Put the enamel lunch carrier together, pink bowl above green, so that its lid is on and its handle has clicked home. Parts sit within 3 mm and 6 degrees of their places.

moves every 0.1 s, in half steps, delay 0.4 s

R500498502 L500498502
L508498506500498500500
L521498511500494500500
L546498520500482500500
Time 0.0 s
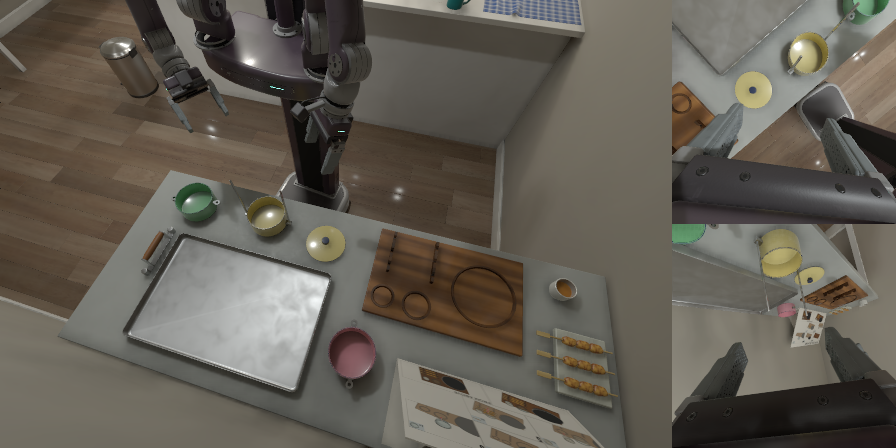C561 R416650411549555432582498557094e393551464 L489645378469595489460498592094e499539430

L573498530500468500500
L581498536500462498500
L576500535500464498500
L558500527502474500500
L537500518502486500500
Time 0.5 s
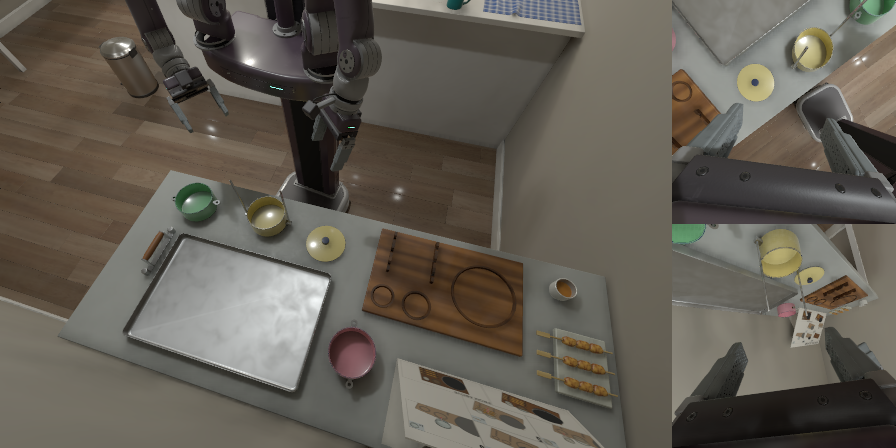C561 R416650411549555432582498557094e393551464 L498645381471594485449497586094e501539433

R498500500 L519500510
hold
L500498502
hold
hold
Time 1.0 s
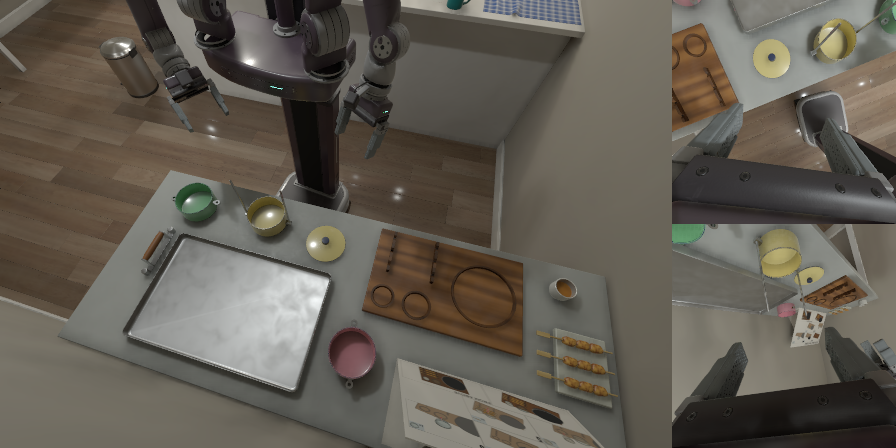C561 R416650411549555432582498557094e393551464 L512645387474594480433497574094e504538437

hold
hold
L499498502
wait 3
R496502499502502500500
R484510492510512498500
R464526480521526493500
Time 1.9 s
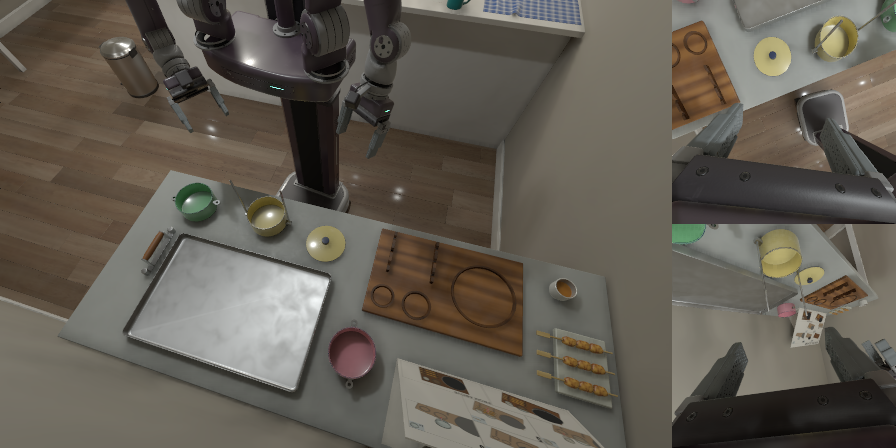C561 R416650411549555432582498557094e393551464 L512645387474595480433497574094e504538438

R441544467534546488500
R420560460547566482500
R406574459556584476500
R399584467559602471500e486524435 Le500502500
R401590481560620469500e489532431
R415592496560630467500e495536427 Le501500498
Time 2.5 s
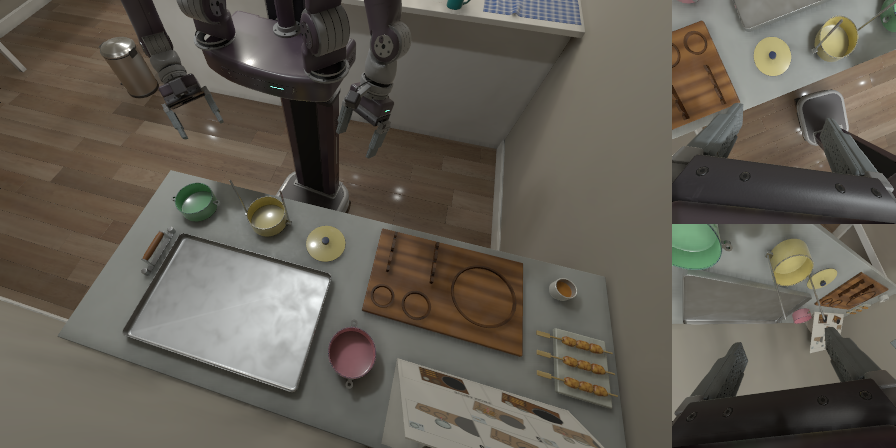C561 R409655407539562432591487540094e392552460 L512644387474595480433497574094e504538438

R436588509556636468500
R462582522553636471500
R486572528547632474500
R506560532542622479500
R519546526537604483500e507544459 Le500502500
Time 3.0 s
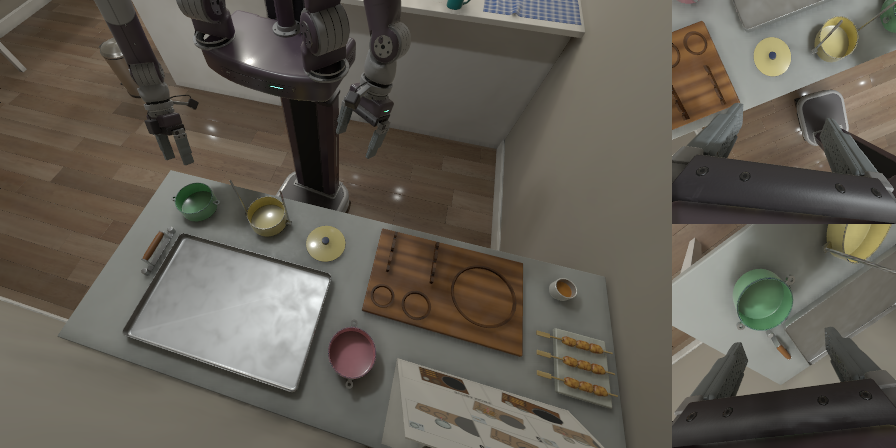C561 R383679399502590457563466431094e388562440 L512645387474595480433497574094e504538438

R524534523528582489500
R525526519521556493500
R515514511511532495500
R508504506
R501500504500502500500
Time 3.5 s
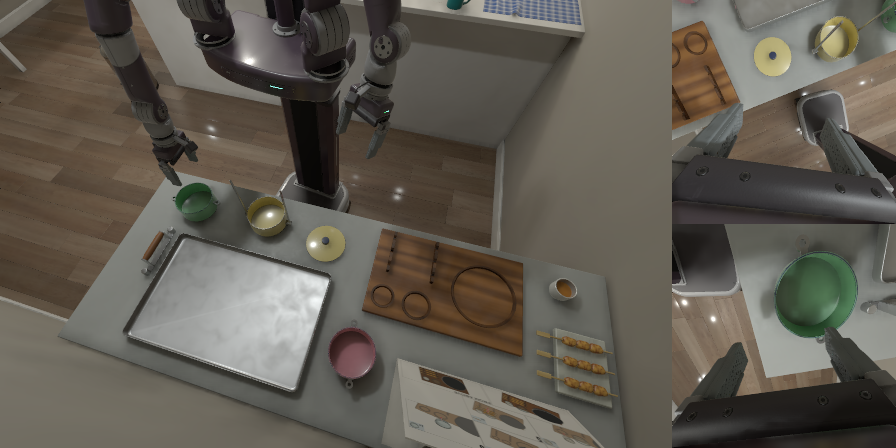C561 R384696405499600499460499408094e389574427 L512645387474595480433497574094e504538438

hold
R499498502500500500500
R500498502500500498484
R502498501492500492500
R504498501484500485463
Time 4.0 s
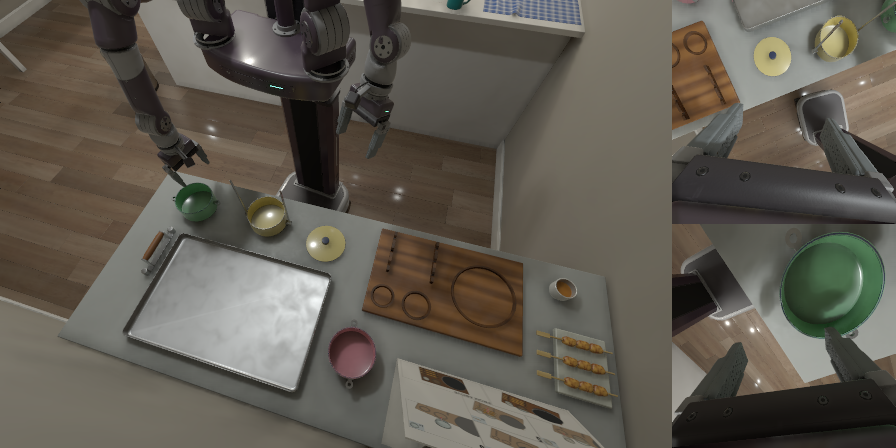C561 R387699407502600507442506419094e390577426 L512645387474595480433497574094e504538438

R502496500479500480500
R501496498476502477500
R503496497476502477491
R503496497479500482500
R502496500487500487500
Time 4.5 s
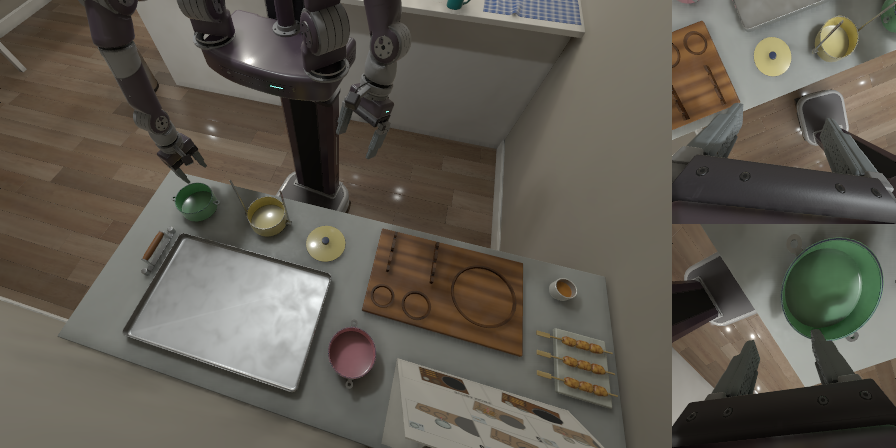C561 R388699407509600500443505418041e386576428 L512645387474595480433497574094e504538438

hold
R500498500498500499500
hold
hold
R509508496
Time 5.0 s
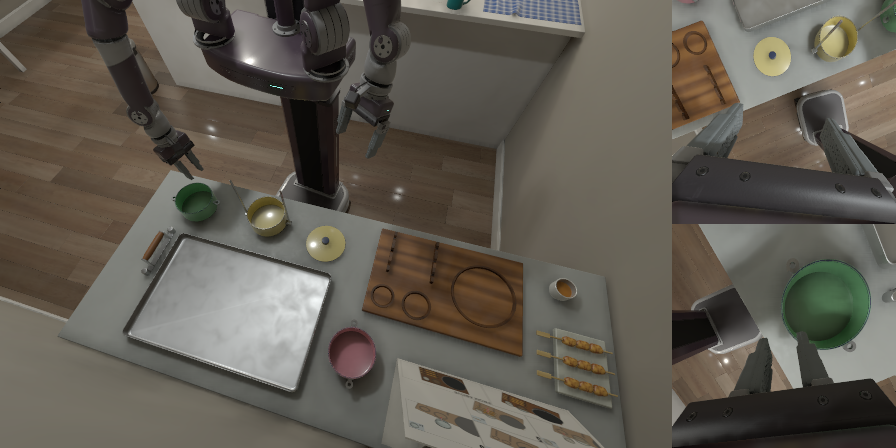C561 R388698406525595483443501418032e382579436 L512645387474595480433497574094e504538438

R518520489498502499500
R526538481
R532554478
R526558481
R518550488
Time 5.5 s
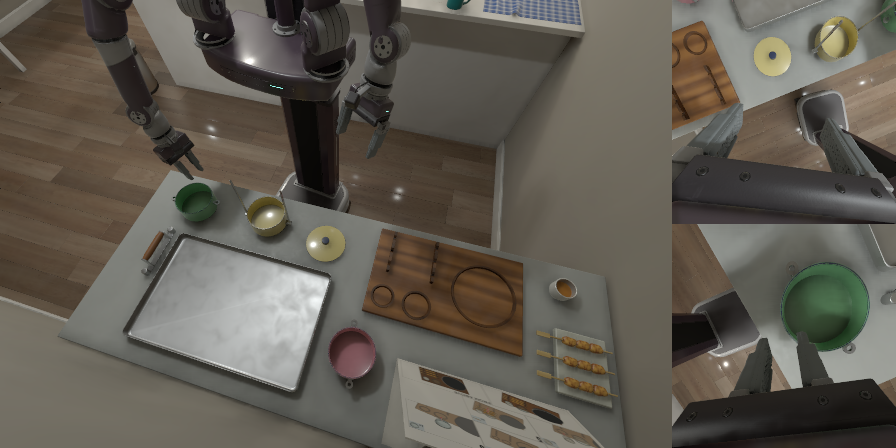C561 R389700404525595483442500418032e383581435 L512645387474595480433497574094e504538438

R511536493
R506524499
R502510501
R500502500
hold
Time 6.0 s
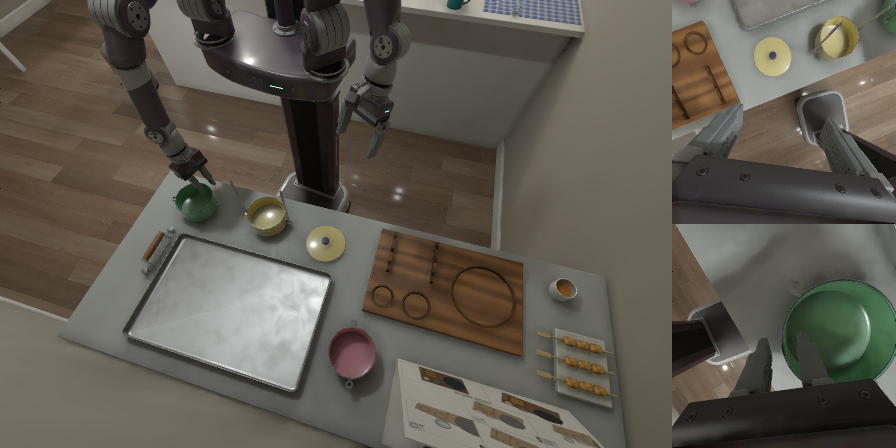C561 R395712400526595482442500419032e386592431 L512645387474595480433497574094e504538438

R500498502498500500468
R500498502
hold
hold
hold
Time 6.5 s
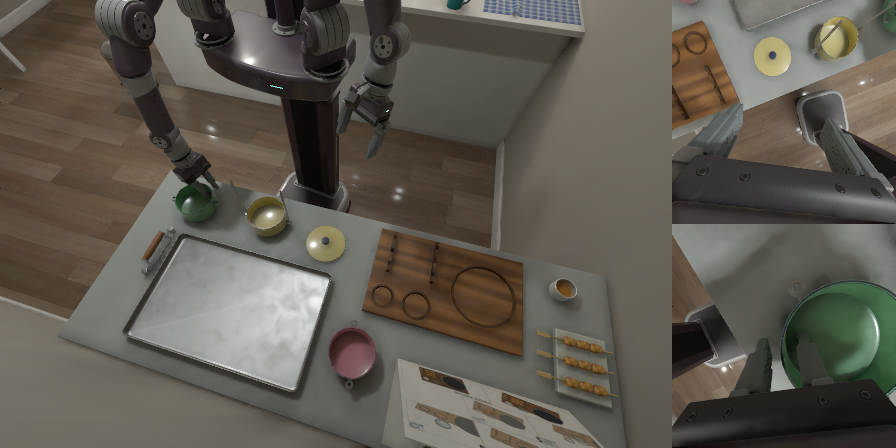C561 R396715399525595481442500419029e387595431 L512645387474595480433497574094e504538438

hold
hold
hold
R499498502
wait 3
R501482504
R501462504
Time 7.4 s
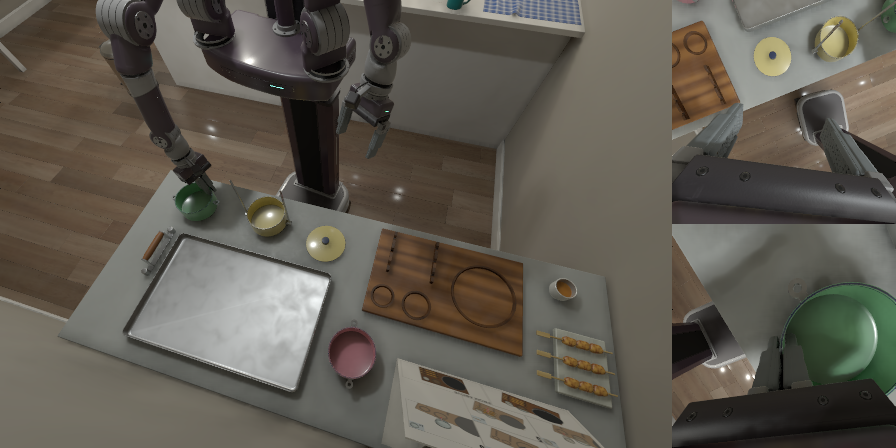C561 R396715399525595481442499419008e387595431 L512645387474595480433497574094e504538438

R504430499
R512404497500502500500
R529392493
R547392489500502500500
R556396486500502500500
R558398486500504498500
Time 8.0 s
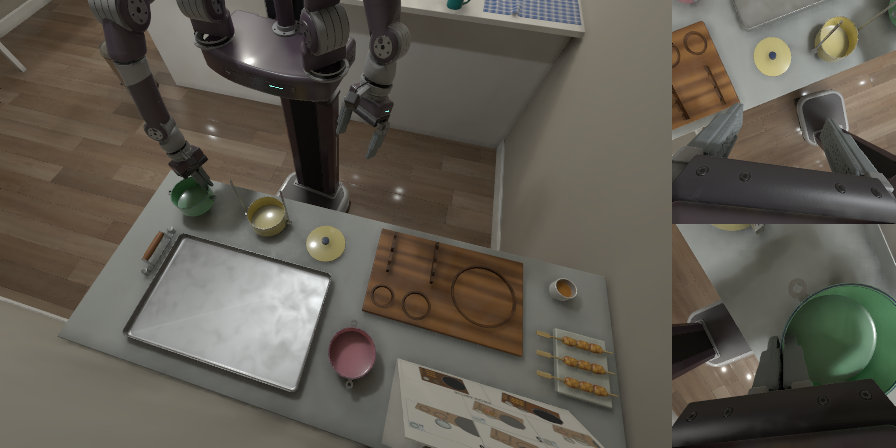C561 R397702399525595480441499419008e388583433 L511645387474595480433497574094e504538438

R562400485
R566402484500502498500
R575412480500504500500
R589426476500504500500
R601446476
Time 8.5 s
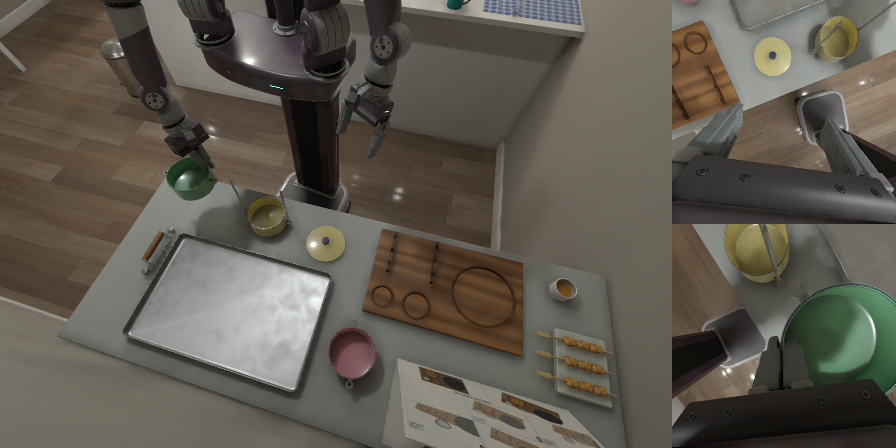C561 R411675396524595479439499421008e400559439 L512645387474595480433497574094e504538438

R608464472500502498500
R612480471498504499500
R611492473498504499500
R598502478
R576510484498502499500
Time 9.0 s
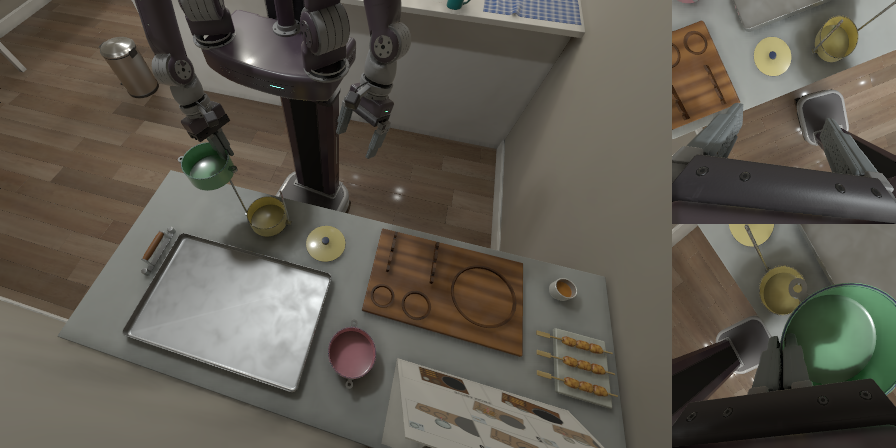C561 R435658390523595480436499423008e414550444 L512645387474595480433497574094e504538438

R543516490
R516520498
R500514502
hold
hold
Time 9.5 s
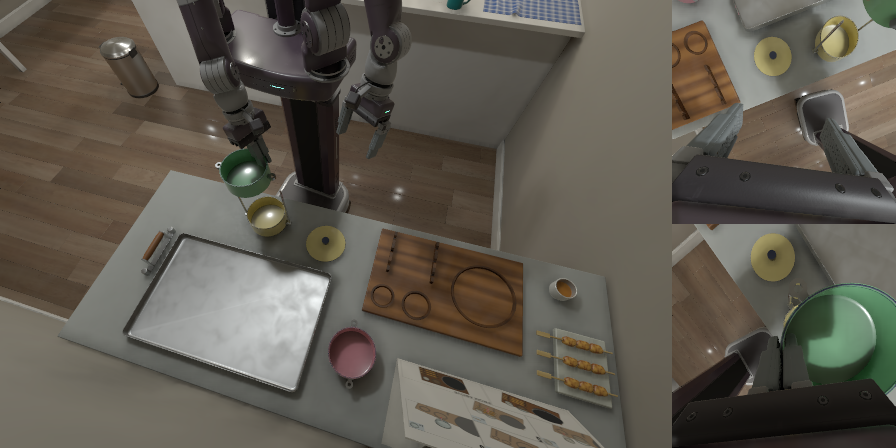C561 R458660385523595479434499425008e426555441 L512645387474595480433497574094e504538438

hold
R499516504500500502500
R498536507500498502500
R498548507500498502500
R497548505
R497538503
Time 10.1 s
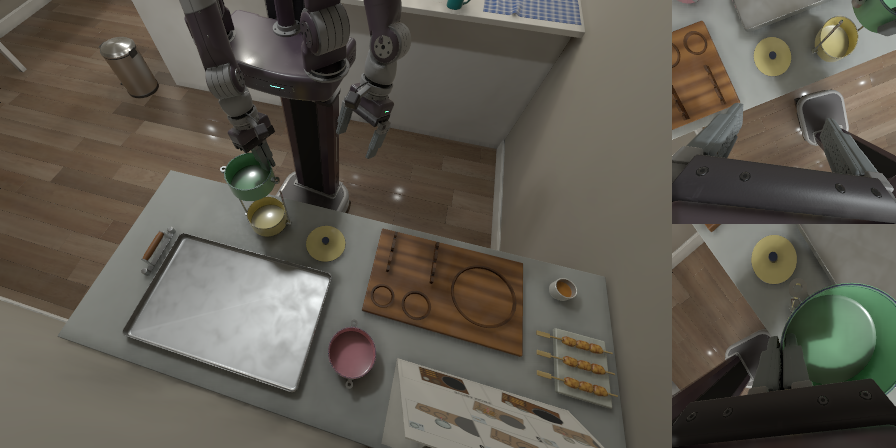C561 R458662385523595479434499425008e427557439 L512645387474595480433497574094e504538438

R497526505
R499512502
R499504504
hold
hold
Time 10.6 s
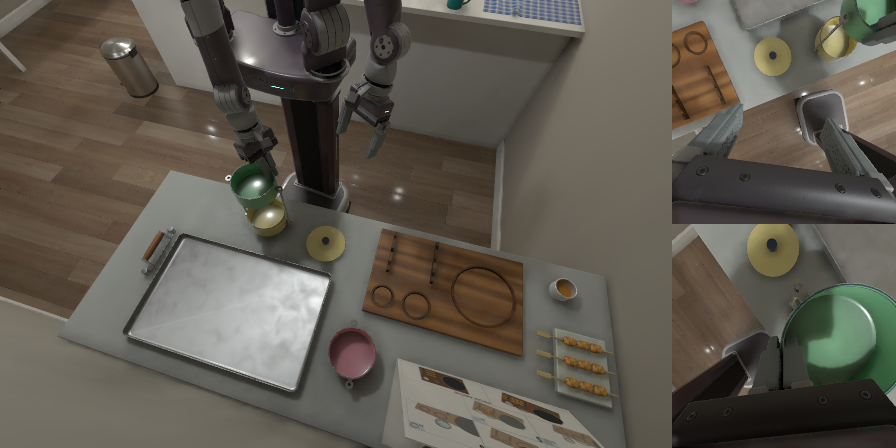C561 R458673385523595480435499424008e429563435 L512645387474595480433497574094e504538438

hold
hold
hold
R499496504
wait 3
R498512500
R498530500
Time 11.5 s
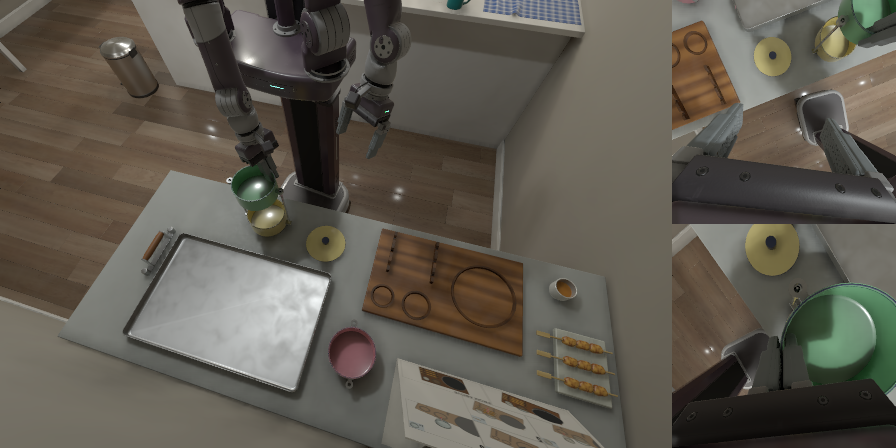C561 R458675386523595480435499424008e429564434 L512645387474595480433497574094e504538438

R498552500498502500500
R498568500
R499576502
R499576502
R499562502
R497548503
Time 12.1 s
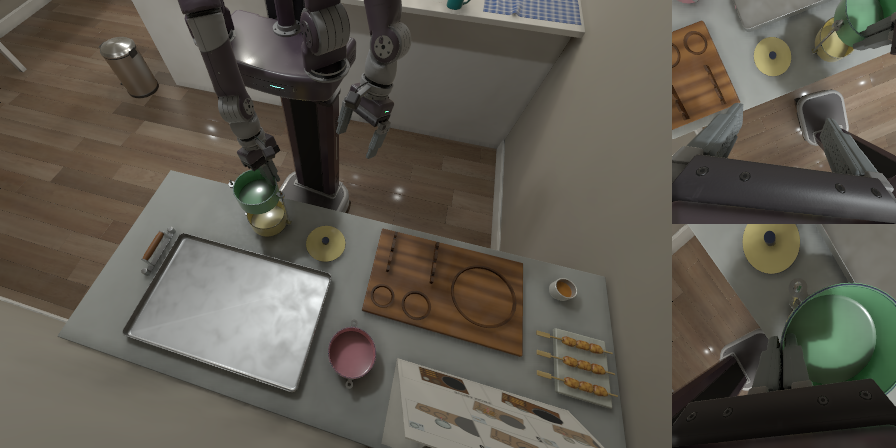C561 R458683385522595479435499424008e431572430 L512645387474595480433497574094e504538438

R499532502
R499520502
hold
R499500502
hold
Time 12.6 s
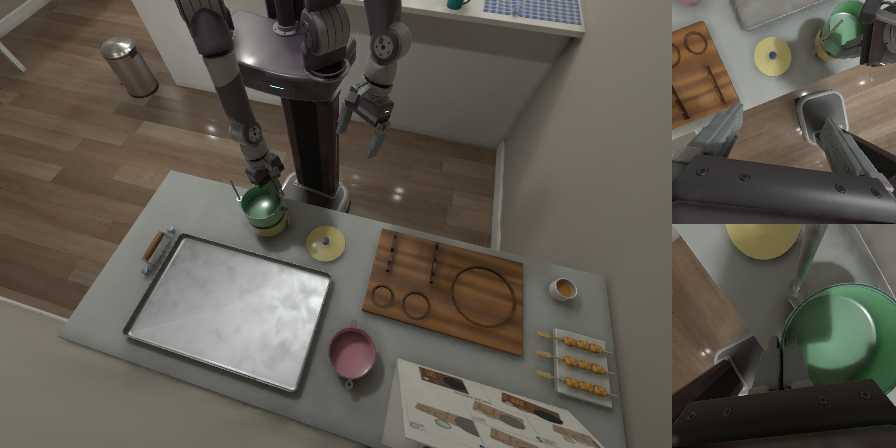C561 R458701385522595479434499425008e432586427 L512645387474595480433497574094e504538438

hold
R500500502500500500518
R500498502
hold
hold
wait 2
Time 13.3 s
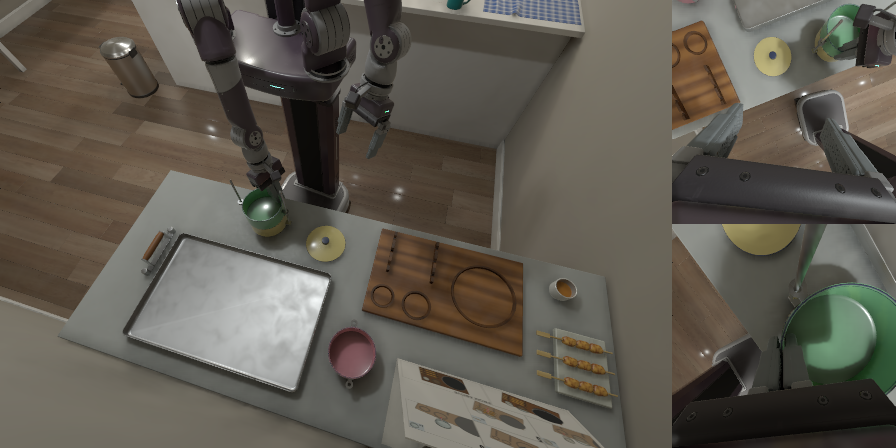C561 R458702385522595479434499425008e432587427 L512645387474595480433497574094e504538438

hold
hold
R499478502
R496452501
R494418499500502498500
R485394497500504498500
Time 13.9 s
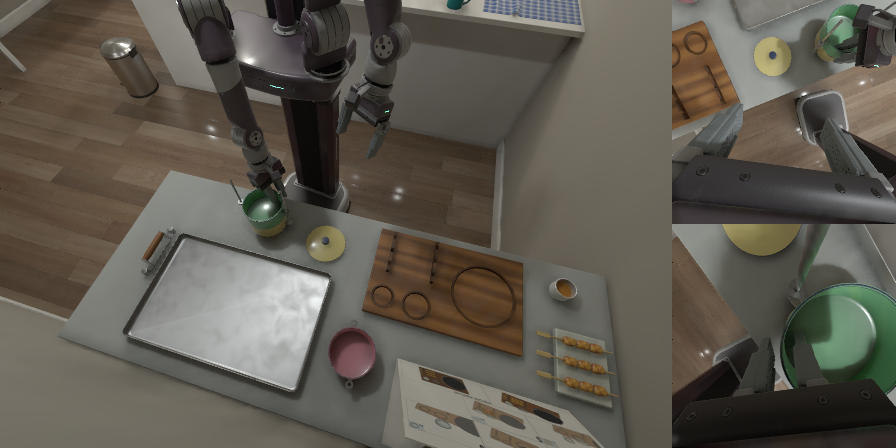C561 R458702385522595479434499425026e432587427 L512645387474595480433497574094e504538438

R457390492500512500500
R427402487502522501500
R409410481502526501500
R400416477502528500503
R393428476502528500500
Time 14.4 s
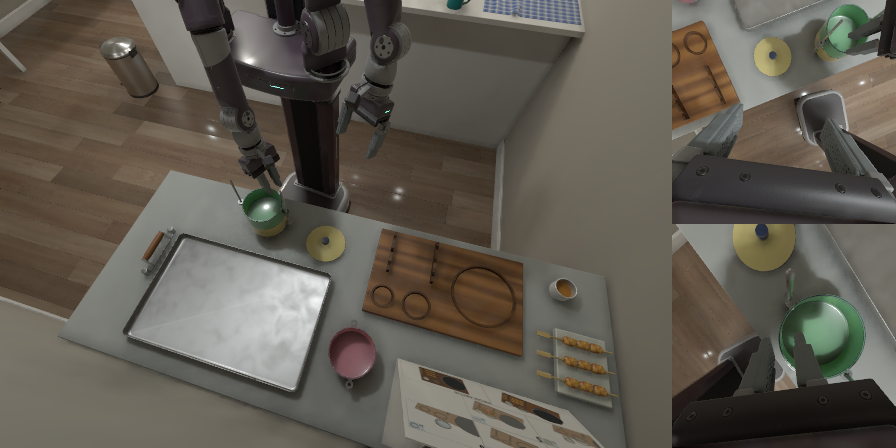C561 R456684384523595478433499426026e430573430 L512645387474595480433497574094e504538438

R387440474500530502500
R380458473500530502500
R374472473500528500500
R372494471500528500500
R376516472498530500500
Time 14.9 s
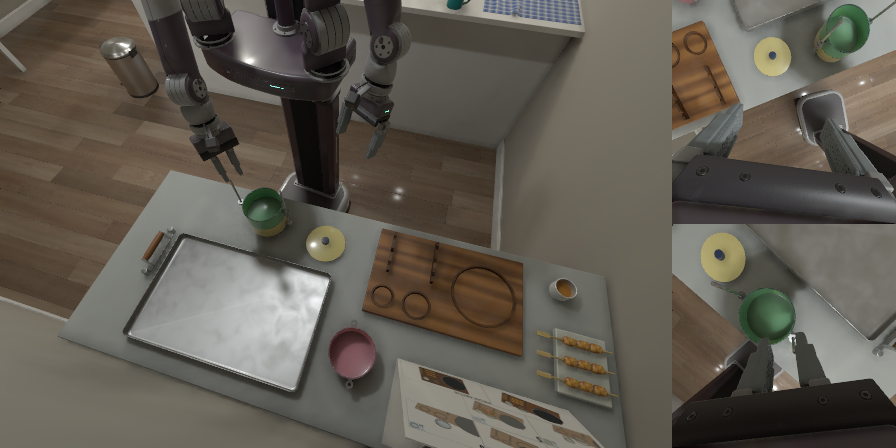C561 R428661377517595473415500447029e413555438 L512645387474595480433497574094e504538438

R392552477498530500503
R411582482496530501500
R438608488496528499500
R460618495496528499500
R478614501496524501500
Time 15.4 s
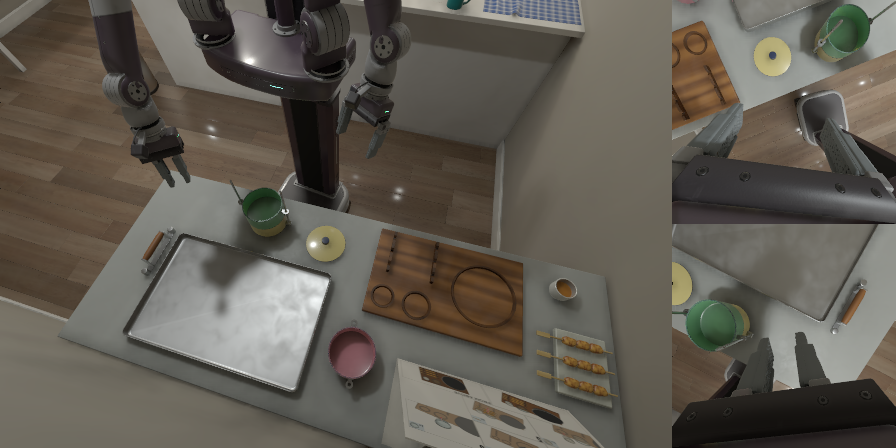C561 R398662368510595470405501470032e398560434 L512645387474595480433497574094e504538438

R488598503496516501500
R495572503498510500500
R497544503
R499520502
hold
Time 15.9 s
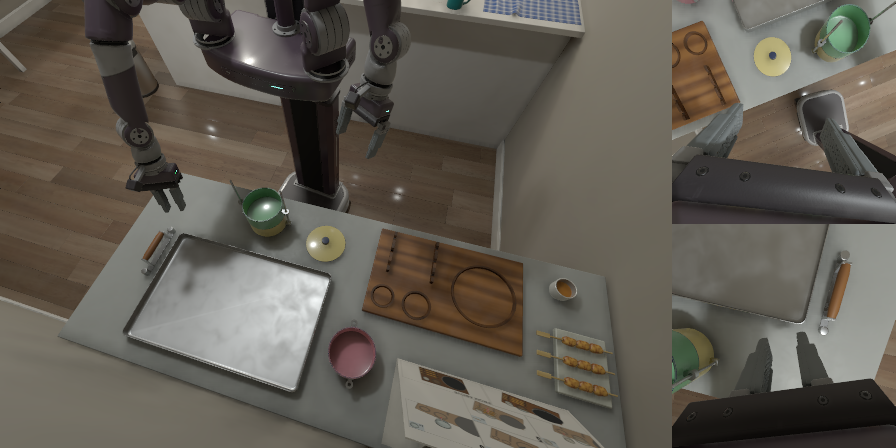C561 R388688365505594466401502490032e392576424 L512645387474595480433497574094e504538438

hold
R500498502
hold
B501504500
B503511500
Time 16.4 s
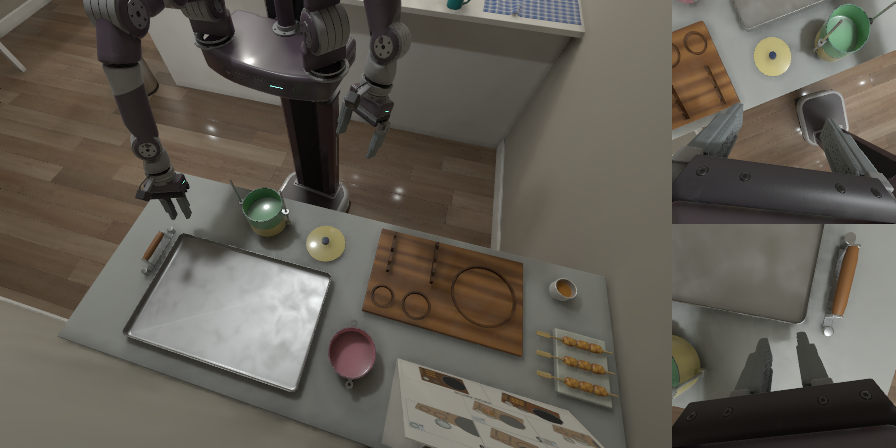C561 R388697365504594466400502493032e392585421 L512645387474595480433497574094e504538438

B505519500
B507526499
B510533499
B512540499
B513547500
B515553499
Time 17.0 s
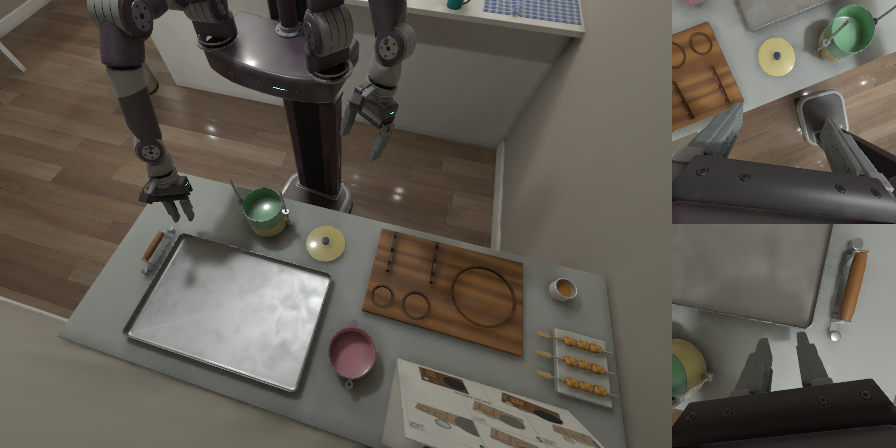C561 R393697361504594465400502493032e397585417 L517644383475595480433498574094e510538433

B516558499
B517562499
B518565499
B519568499
B520571499
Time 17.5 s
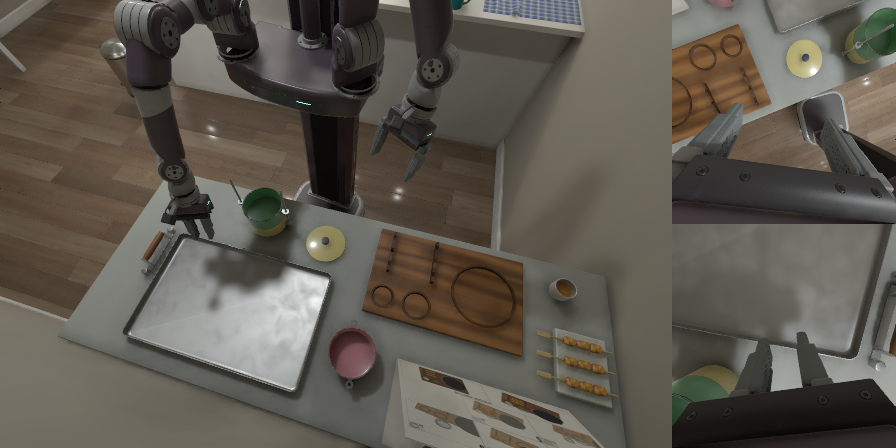C561 R413697344504594465400502493032e417585400 L537644366474595480433497575094e530538416

B520571499
B520571499
B520570499
B520568498
B519566498
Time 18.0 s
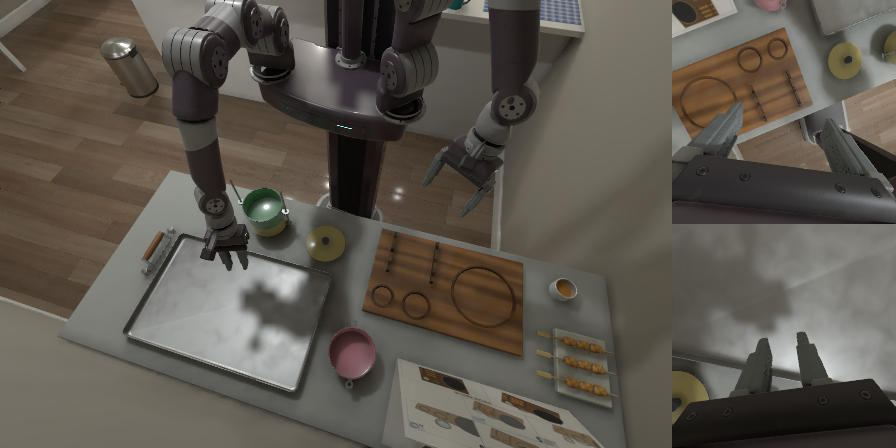C561 R442697321504594466400502494032e446585377 L566645342474595480434497575094e559538392

B517562499
B516558500
B515553499
B513548499
B512542499
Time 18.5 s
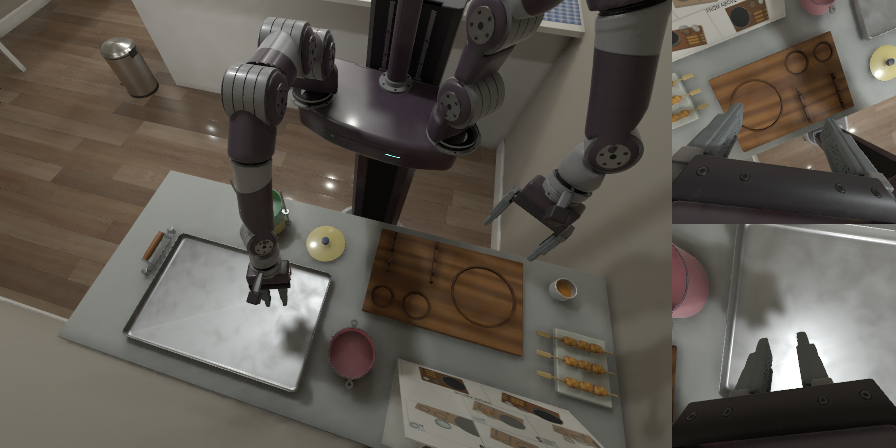C561 R469697297504594466400502494032e474585354 L594645317474595481434497575094e586538369

B510534500
B508527500
B505519500
B503511499
hold
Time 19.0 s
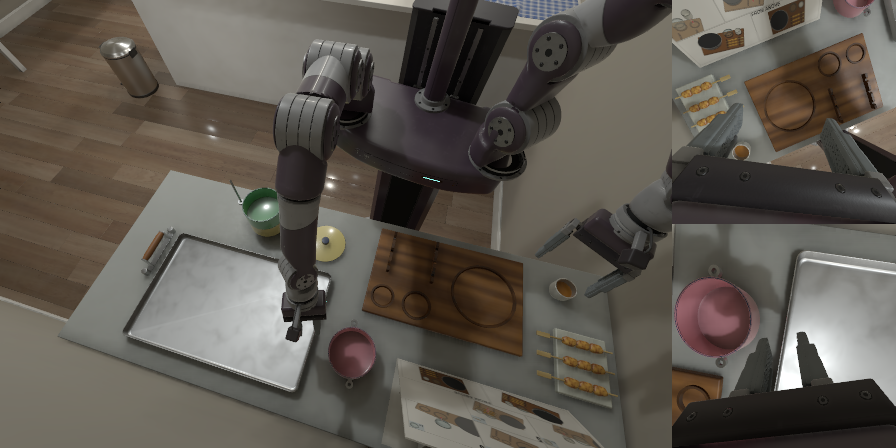C561 R488697281503594466400502495032e493585338 L613645301474595481434497575094e605538353

hold
hold
hold
hold
hold
